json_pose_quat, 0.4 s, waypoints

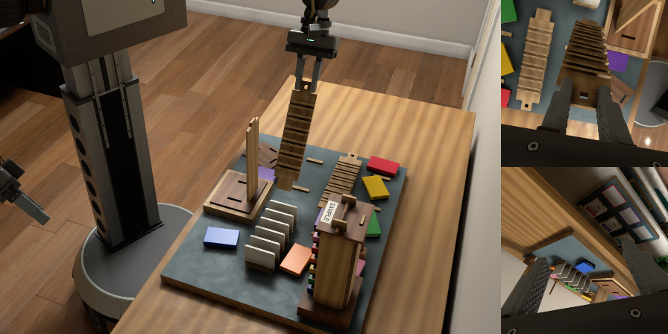R 421 -402 1006, 46 40 -79, -88 11 -45, 77. L 532 223 1102, 17 -31 -94, -89 -46 -1, 26. Base. Camera 1267 -574 1756, -58 50 -64, 65 76 0
{"right": {"position": [0.421, -0.402, 1.006], "rotation": [0.320, -0.667, 0.672, -0.020], "gripper": 0.077}, "left": {"position": [0.532, 0.223, 1.102], "rotation": [0.089, 0.839, -0.513, 0.156], "gripper": 0.026}, "base": [0.000, 0.000, 0.000]}

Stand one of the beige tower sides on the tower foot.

{"right": {"position": [0.420, -0.402, 1.006]}, "left": {"position": [0.497, 0.124, 1.142], "rotation": [-0.030, 0.852, -0.522, -0.045], "gripper": 0.000}}
